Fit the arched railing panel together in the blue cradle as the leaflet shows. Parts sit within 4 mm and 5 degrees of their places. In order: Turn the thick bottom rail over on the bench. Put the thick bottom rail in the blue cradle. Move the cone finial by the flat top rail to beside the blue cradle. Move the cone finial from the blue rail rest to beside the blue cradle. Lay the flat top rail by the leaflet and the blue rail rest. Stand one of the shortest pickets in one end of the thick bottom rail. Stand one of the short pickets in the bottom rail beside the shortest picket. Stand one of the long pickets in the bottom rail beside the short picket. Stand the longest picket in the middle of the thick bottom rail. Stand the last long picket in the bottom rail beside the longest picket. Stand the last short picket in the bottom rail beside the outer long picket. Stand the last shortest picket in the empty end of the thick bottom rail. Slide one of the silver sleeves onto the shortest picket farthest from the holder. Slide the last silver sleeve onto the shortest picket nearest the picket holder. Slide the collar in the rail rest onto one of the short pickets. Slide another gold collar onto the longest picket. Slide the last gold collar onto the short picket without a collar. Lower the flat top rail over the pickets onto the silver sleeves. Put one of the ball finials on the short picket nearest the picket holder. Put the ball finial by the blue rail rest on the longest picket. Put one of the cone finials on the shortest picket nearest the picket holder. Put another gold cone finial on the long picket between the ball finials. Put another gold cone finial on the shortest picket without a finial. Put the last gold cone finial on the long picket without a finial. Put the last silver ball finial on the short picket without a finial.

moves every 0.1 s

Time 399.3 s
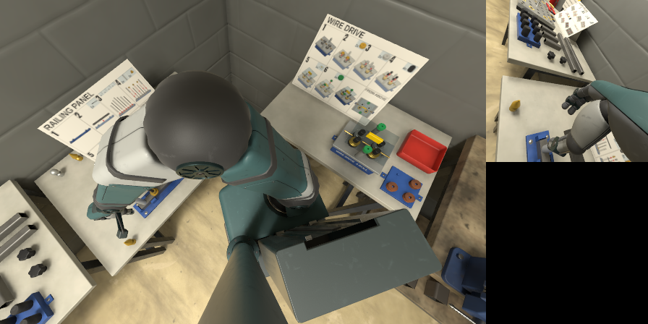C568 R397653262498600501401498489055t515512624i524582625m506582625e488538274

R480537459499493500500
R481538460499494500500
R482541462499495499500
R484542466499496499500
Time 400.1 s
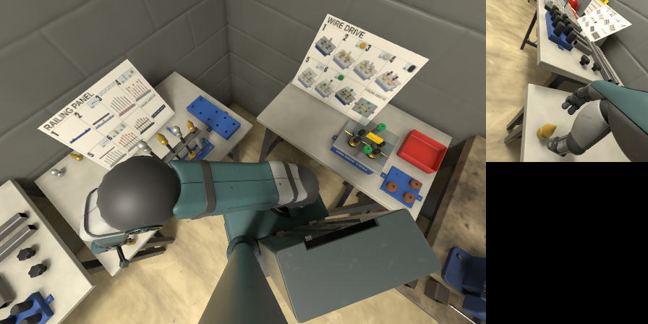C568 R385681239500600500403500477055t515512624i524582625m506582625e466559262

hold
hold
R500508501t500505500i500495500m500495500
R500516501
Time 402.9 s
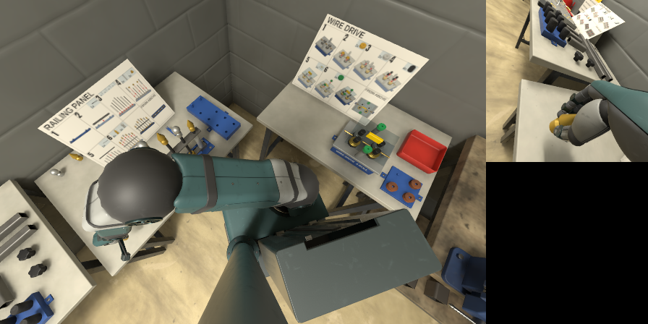C568 R386677246498600500402498481012t515532624i524559626m506560625e468556266

R502452527500505501500
R501452528500505501500
R501453528500505502500m500495498
R503455531501505502500
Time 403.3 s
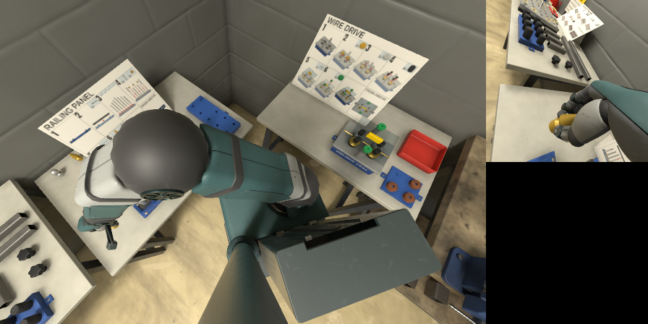C568 R386657257495600499401495488012t515532624i524559625m506560625e479544272

R505458534501505501500
R508462538502505501500
R509467540502505501500
R509474535502504501500
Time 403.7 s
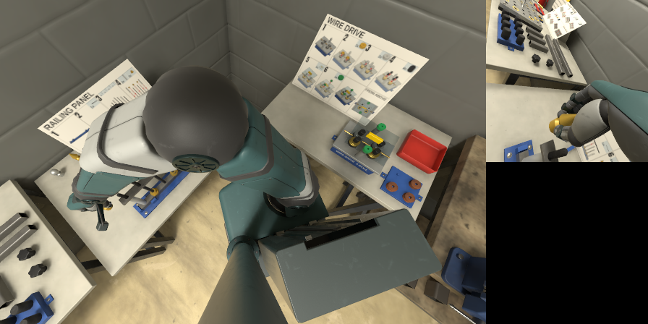C568 R389642271493600502400493495012t515532624i524559625m506560625e490536277

R507482527502503500500
R504491516
hold
R500499502
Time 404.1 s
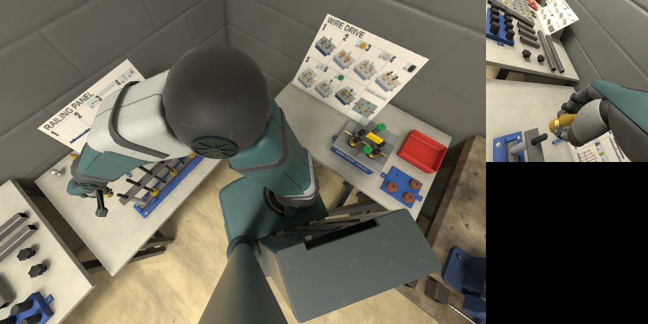C568 R390637278493600504400493498012t515532624i524559625m506560625e494534279

hold
R502501501
R506509501
R509516502501500500500
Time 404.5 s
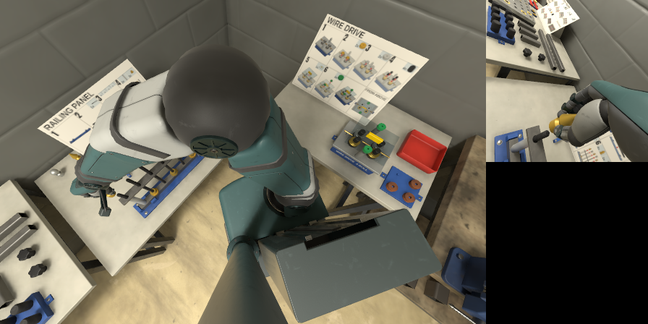C568 R392639279493600504400493498012t515532624i524559625m506560625e494534279

R507518502
R504515501
R501513500
R501511500
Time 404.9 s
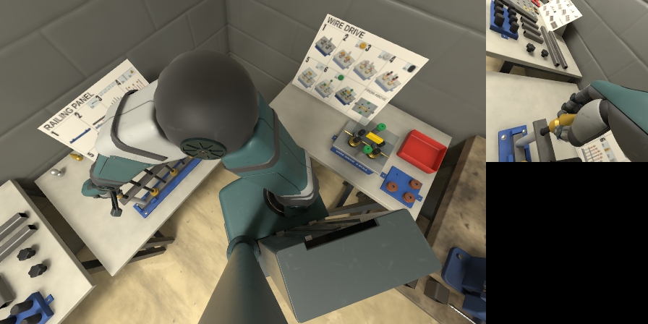C568 R393646279493600504400493498012t515532624i524559625m506560625e491536279

R501508500
R500502500500500500500t500508498m500494497
hold
hold
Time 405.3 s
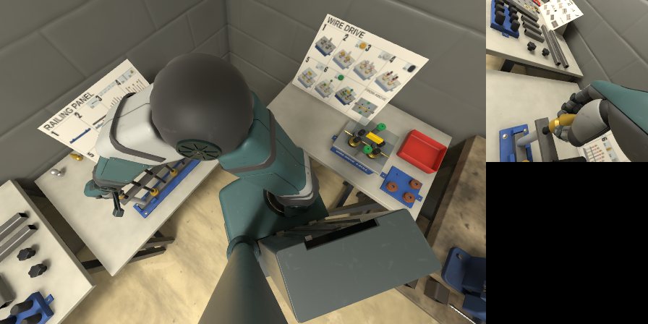C568 R393647279493600504400494498012t515532624i524559625m507560625e490536279

R501500500t500506498i499497499m499496498
Rt500502500i500499500m500498500
Rt500499500i500501500m500501500
Rt500497500i500503500m500503500
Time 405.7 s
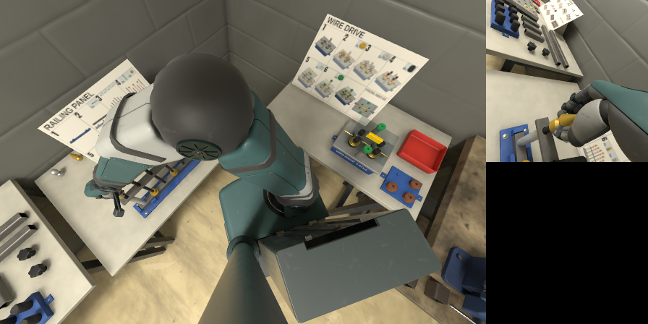C568 R393647279493600504400493498013t515531624i524560625m507560626e490536279

Rt500495500i500505500m500506500
Rt500484500i501517500m500517499
Rt500488500i500515500m500514499
Rt500492500i500510500m500509500
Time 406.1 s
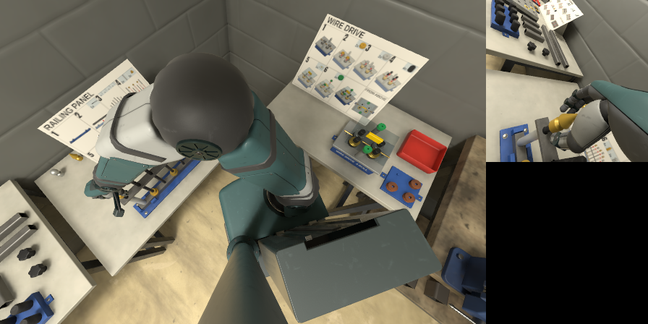C568 R393647279493600504400494498042t515518624i524575625m507575625e490536279

hold
hold
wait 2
R500488500
R501476499
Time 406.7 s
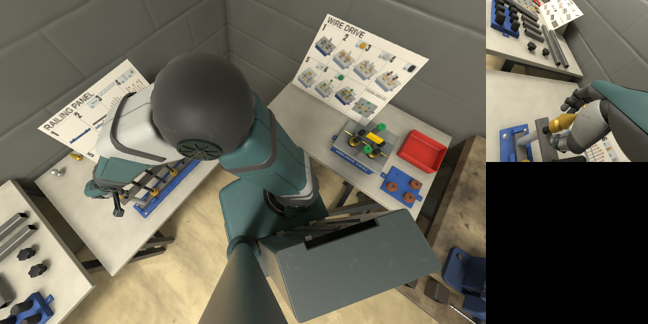C568 R394647279494600504400494498044t515517624i524576625m507576625e491536279

R502462499
R502454499
R498450503
R494450506500501500500
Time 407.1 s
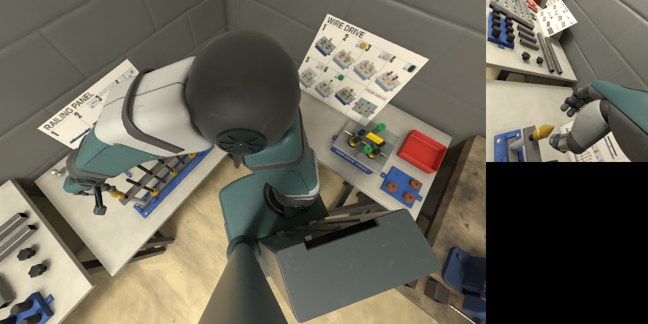C568 R394631279493600504400493498044t515517624i524576625m507576625e501531279

R491451509500502500500
R490453510500502500500
R491461509
R494471507500501500500
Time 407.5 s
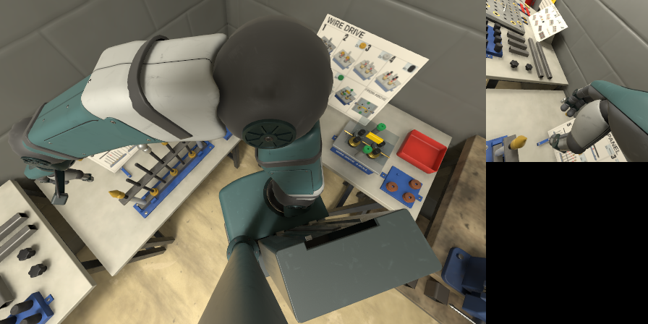C568 R390610283493600505400493500044t515517624i524576625m507576625e505529280

R497484504
hold
hold
hold
R500500500
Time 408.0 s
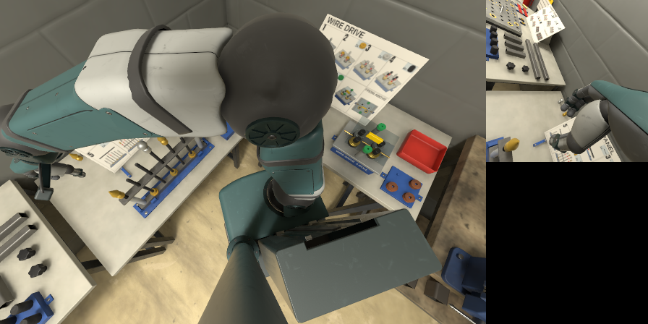C568 R389606284493600505400493501044t515517624i524576625m507576625e506529280

hold
B500500496
B500500488
B500500479
R500500501 B500500470
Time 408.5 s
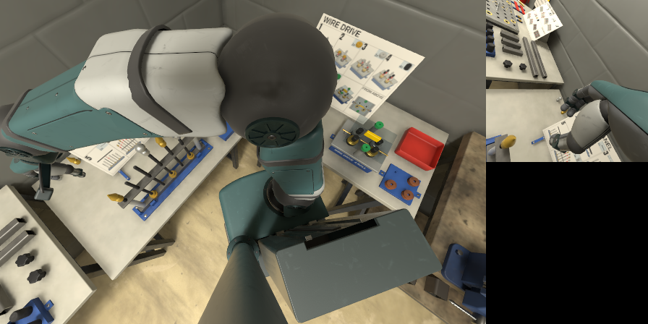C568 R389606284493600505400493501044t515517624i524576625m507576625e506529280

B500500462
R500500501 B500500453
B500500446
B500500439
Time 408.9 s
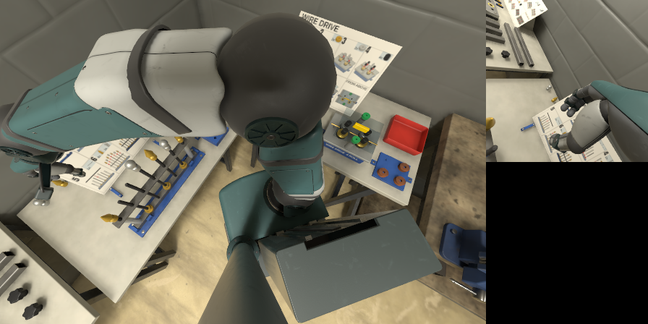C568 R389606284493600505400493501044t515517624i524576625m507576625e506529280

R501500501 B500500433
B500500427
B500500423
B500500419
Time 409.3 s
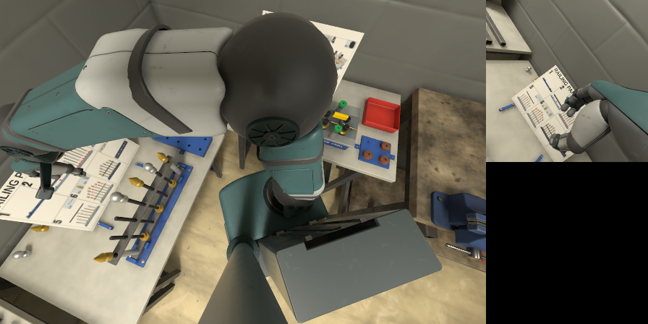C568 R389606284493600505400493501044t515517624i524576625m507576625e506529280

B500500415
R500499501500501500500 B500500413
B500500412
B500500412
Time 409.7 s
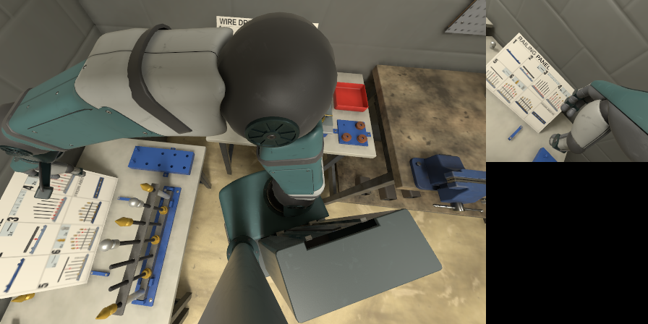C568 R389605284493600504400493501044t515517624i524576625m507576625e506529280

R501500500500500500500 B500500413
B500500414
B500500416
R500500500 B500500419
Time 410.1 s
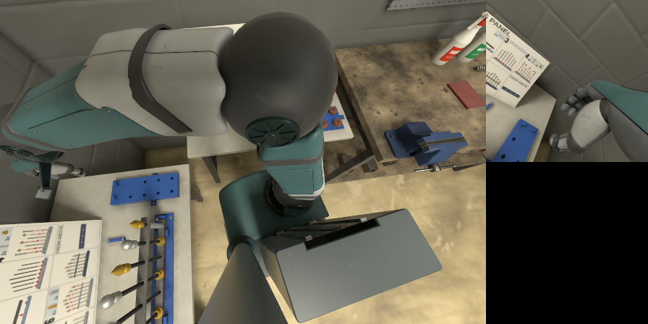C568 R389605284493600504400493501044t515517624i524576625m507576625e506529280

B500500424
B500500430
B500500436
B500500441
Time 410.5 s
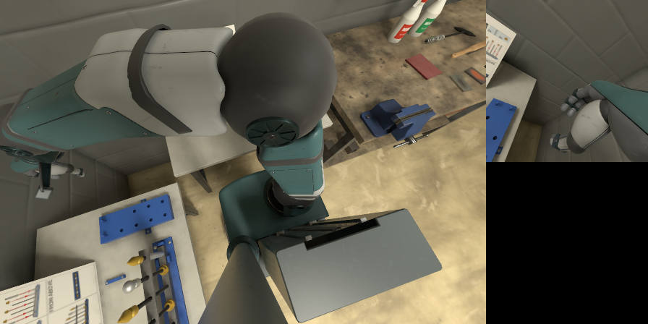C568 R389606284493600504400493501044t515517624i524576625m507576625e506529280

R500500500 B500500449
B500500456
B500500465
B500500473
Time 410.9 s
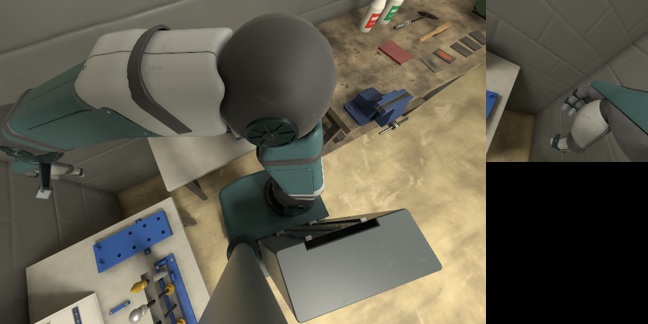C568 R389606284493600504400493501044t515517624i524576625m507576625e506529280

R500500499 B500500482
R500500498 B500500491
B497500498
B490500501
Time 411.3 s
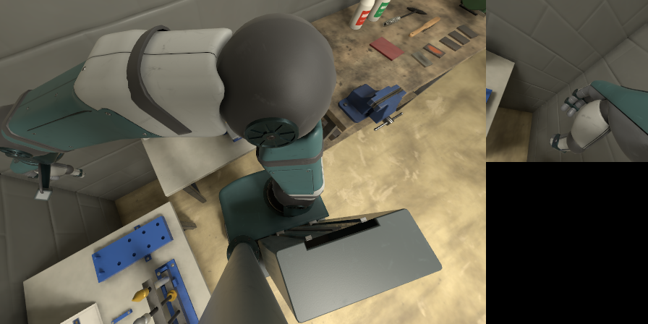C568 R389606283493600504400493501044t515517624i524576625m507576625e506529279

B481500501
B471500501
R501499499 B463500501
B454500501
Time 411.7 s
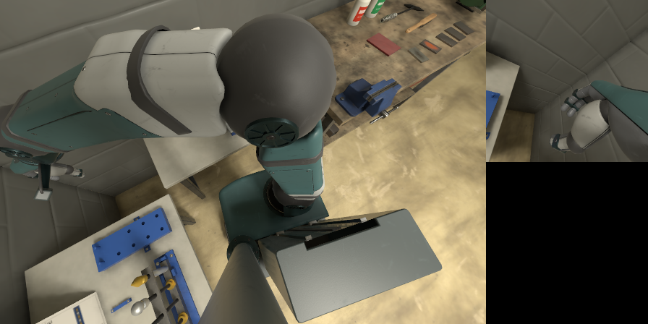C568 R389606283493600504400493501044t515517624i524576625m507576625e506529279

B447500501
B440500500
B435500500
B431500501
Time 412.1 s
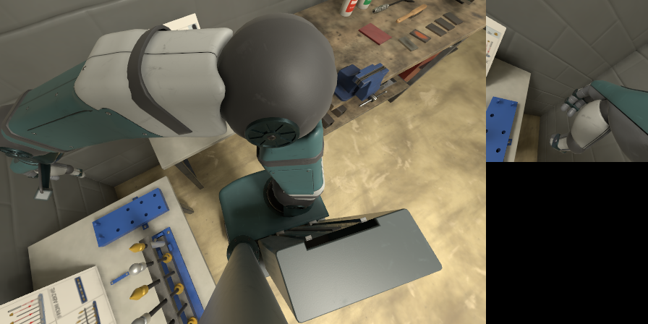C568 R389606284493600504400493501044t515517624i524576625m507576625e507529276

B428500501
B426500501
B426500501
B427500501
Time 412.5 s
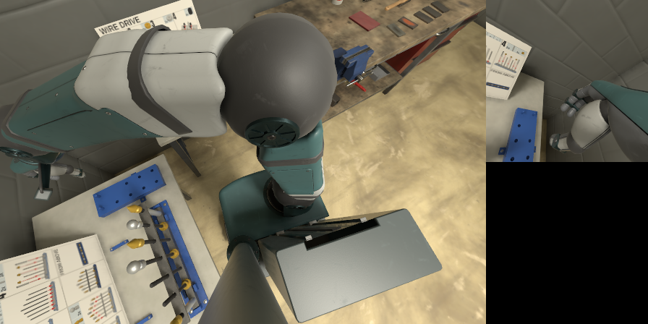C568 R389606284493600504400493501044t515517624i524576625m507576625e507529276

B429500501
B432500501
B436500501
B442500501
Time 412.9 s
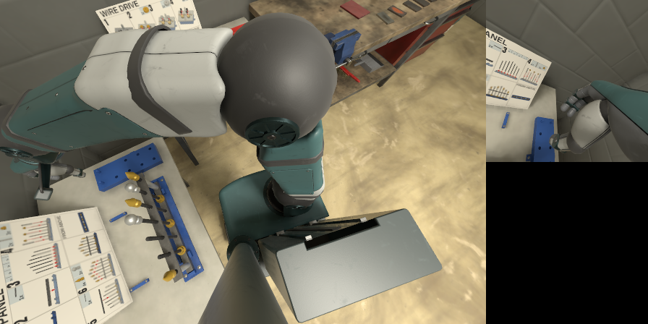C568 R389606284493600504400493501044t515517624i524576625m507576625e506529280

B448500500
B456500500
B464500500
B474500501
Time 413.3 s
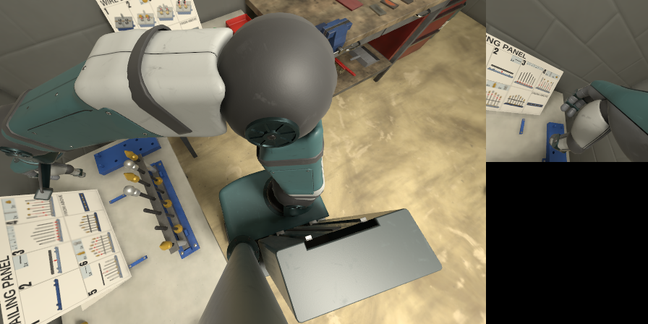C568 R389605284493600504400493501044t515517624i524576625m507576625e506529280

B483500500
B492500500
B498500504
B499500513
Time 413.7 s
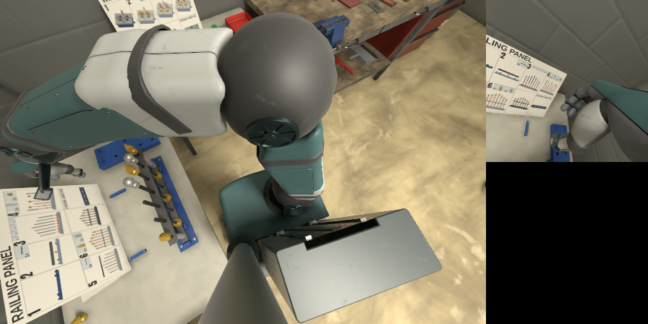C568 R389606284493600504400493501044t515517624i524576625m507576625e506529280

B498500525
R500500498 B497500536
R500500498500499500500 B497500546
B496500555
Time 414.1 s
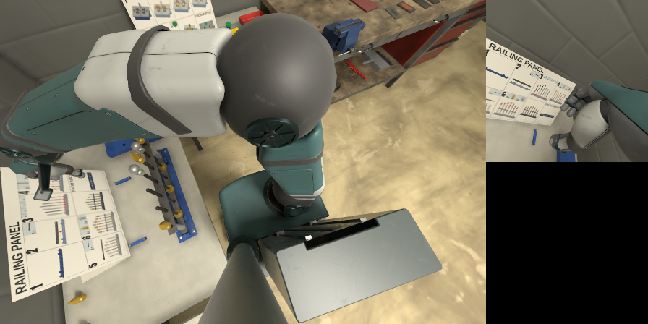C568 R389606284493600504400493501044t515517624i524576625m507576625e506529279

B495500563
R500499499500500500500 B494500570
B493500576
B493499580
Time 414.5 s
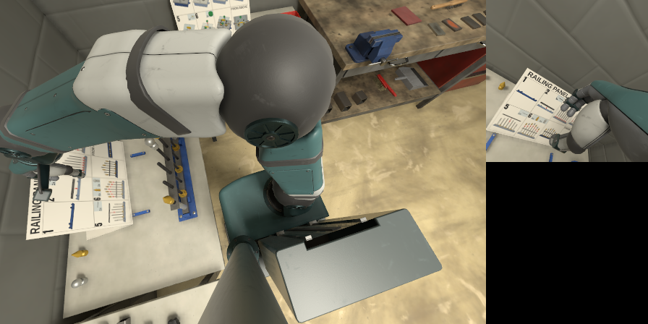C568 R389606283493600504400493501044t515517624i524576625m507576625e506529280

R501500499 B493499583
B493499585
B493499585
B493499584
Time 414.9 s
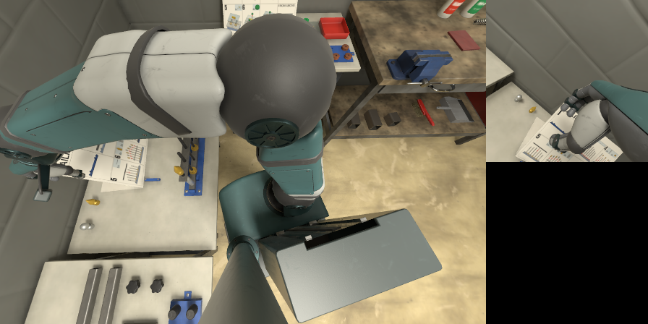C568 R389606283493600504400493501044t515517624i524576625m507576625e506529278

B493499581
B493500576
B494500570
B494500564
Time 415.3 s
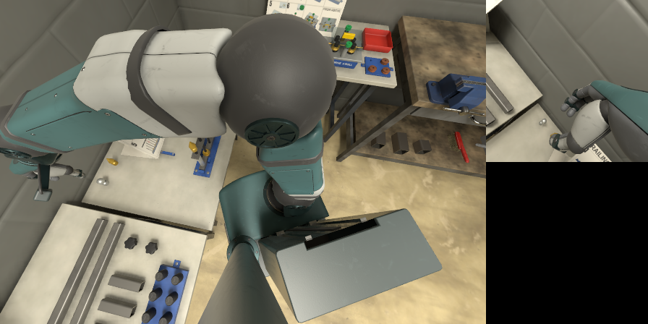C568 R389606283493600504400493501044t515517624i524576625m507576625e506529279

R500500501 B495500557
B496500547
B497500537
B498500526
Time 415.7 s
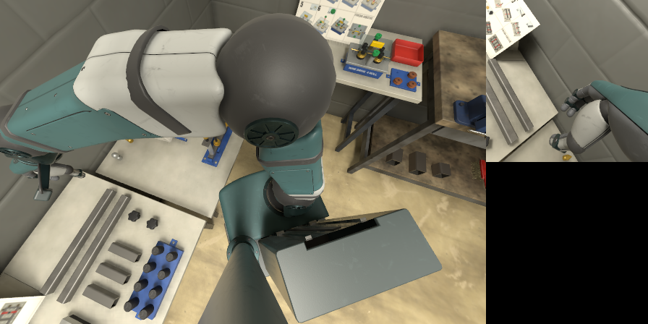C568 R389606283493600504400493501044t515517624i524576625m507576625e506529280

R501500501 B499500515
hold
hold
hold
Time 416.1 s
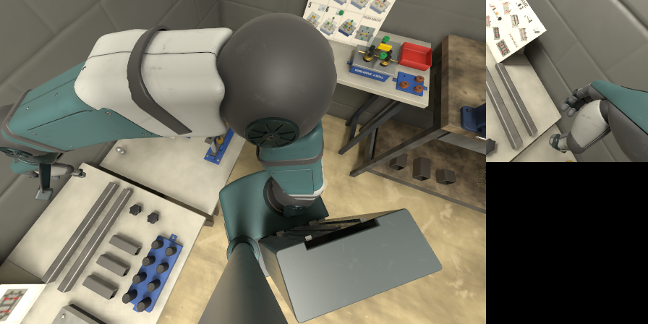C568 R389606284493600504400493501044t515517624i524576625m507576625e506529280

hold
R497508510500501501500t500494500i500506500m500506500 B500500500
R493518521501503501500
R489528531501504502500
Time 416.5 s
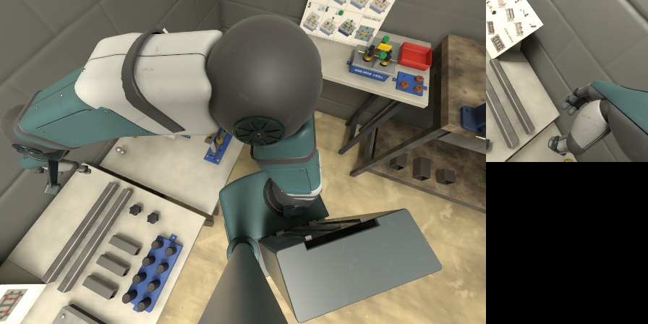C568 R387610289493600505400492503053t515513624i524581625m507581625e504530280

R487533537502505502500
R486536541502505503500
R486536542502505503500
R486537543502505503500
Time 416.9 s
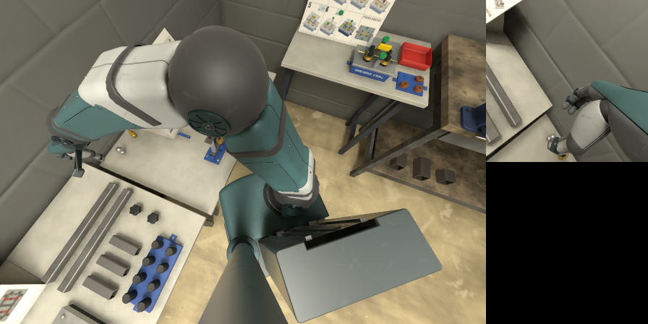C568 R381625305490599509401489510055t515512624i524582625m507582625e494535285

R486536543502505503500
R486536543502505503500
R486536542502505503500
R486537542502505503500
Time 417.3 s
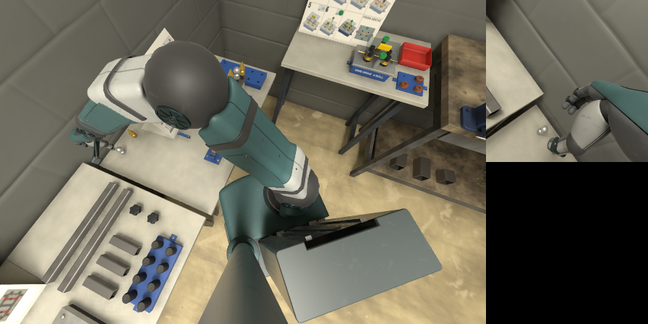C568 R375640322487598512403485517055t515512624i524582625m507582625e483543292

R486536543502506503500
R486536543502506504500
R486536542502506504500
R486536542502505503500
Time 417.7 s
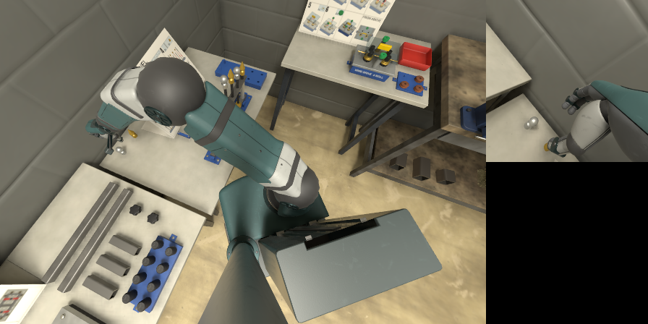C568 R369655338484598515405481525055t515512624i524582625m507582625e473554300

R486536542501505503500
R486536542501505503500
R487537542501505504500
R486536540501505504500
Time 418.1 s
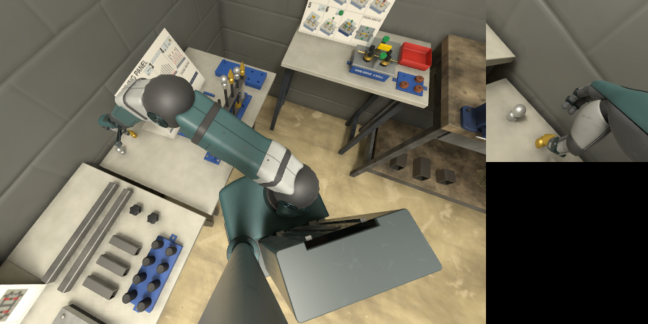C568 R363670355482597517408477531055t515512624i524582625m507582625e465570309

R487535537501505504500
R491529527
R495522517501502502500
R498511507
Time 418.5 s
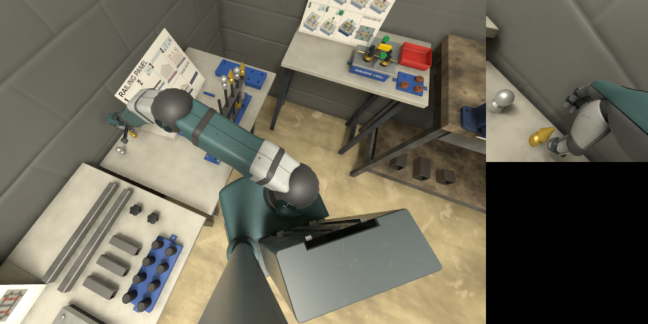C568 R359681365480596519410475535055t515512624i524582625m507582625e460584315

hold
R500500501
hold
R500501500t500506500i500495500m500495500
R500507500
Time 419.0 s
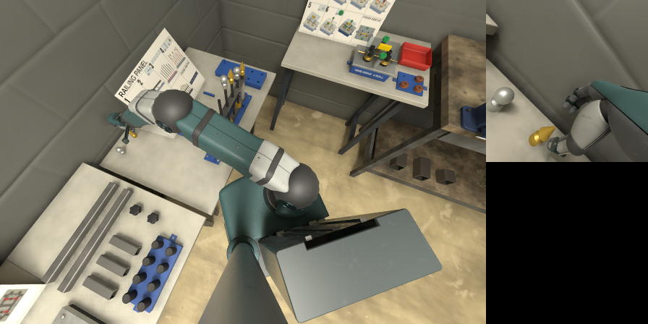C568 R359681365480596519410474535054t515512624i524581625m507581625e460586316

R501515501i500495500m500495500
R500524501t500504500i500495500m500495500
R500528500t500504500i500495500m500495500
R500526500i500495500m500495500
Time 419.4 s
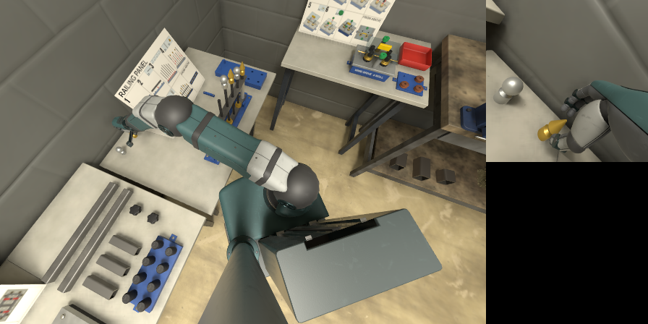C568 R359688365480596519410474535042t515518624i524575625m507575625e459592316

R501519500t500503500i500495500m500495500
R500510500t500503500i500495500m500495500
R500503500t500504500i500495500m500495500
Rt500504500i500495500m500495500
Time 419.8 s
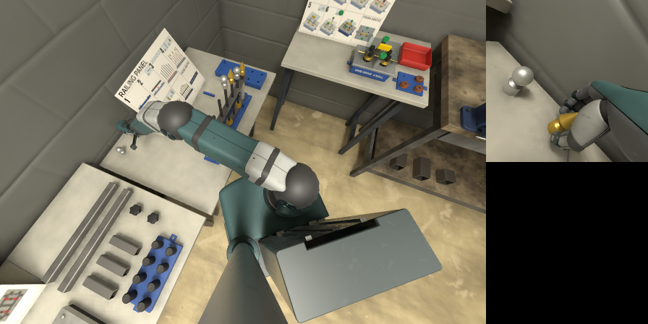C568 R359695365480596519410474535031t515522624i524568625m506568625e458596317

Rt500504500i500495500m500495500
Rt500504500i500495500m500495500
Rt500504500i500495500m500495500
Rt500504500i500495500m500494500
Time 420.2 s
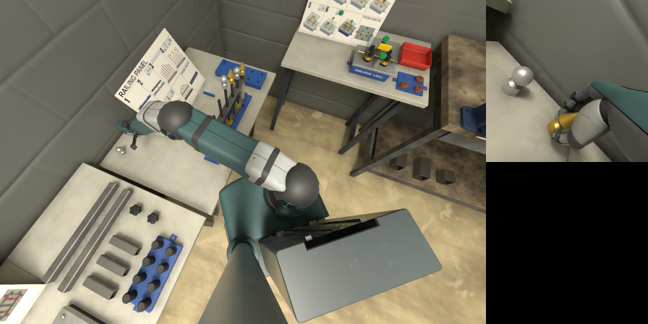C568 R359695365480596519410474535021t515527624i524562625m506563626e458596317

Rt500499500i500495500m500499500
Rt500501500i499499500m500499499
Rt500506498i499499499m500498498
Rt501511498i499498499m500495498
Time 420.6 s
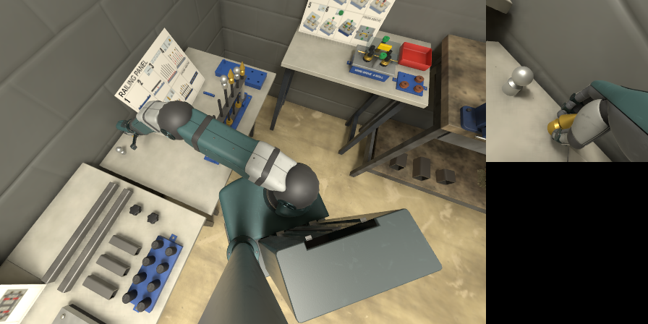C568 R359695365480596519410474535018t515527624i524560625m507560625e458596317

Rt501508498m500497499
R500498499i500497499m500497499
R499489497500499500500t500505499i499496499m499496499
R498480494
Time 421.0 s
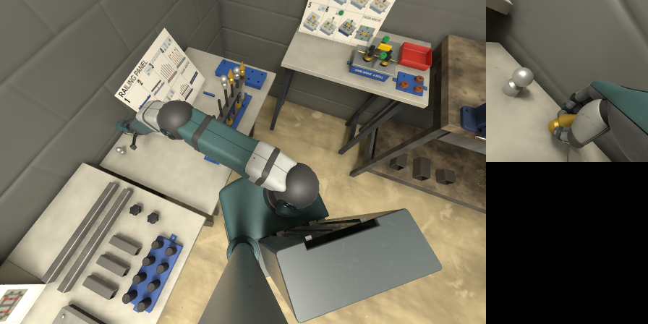C568 R359694365480596519410474535013t516530624i524559625m507559625e458595316

R501476490500499500500t500506499i499496499
R507478487499499500500t500508499m500497499
R521477487498501500500t500509498
R535474487497503499500
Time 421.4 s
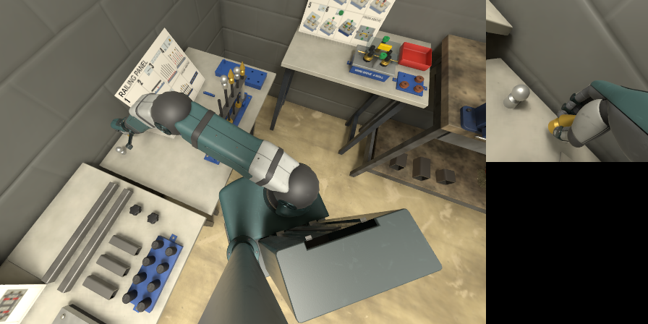C568 R362684360480596518410474535013t515531624i523558625m506558625e461583314

R545472488496504499500t500509497i499494498m500495498
R548472489495505499500
R549472490495506499500
R550472492495506499500
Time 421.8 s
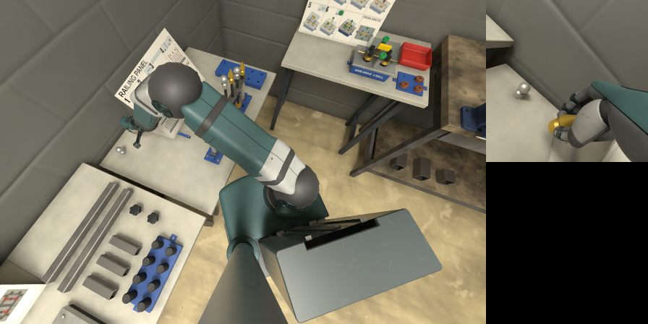C568 R381673355481597514412477542012t515531624i523558625m506558625e470563311

R551471494496506499500
R550472495496506498500
R551472498496506498500
R551473502497507498500
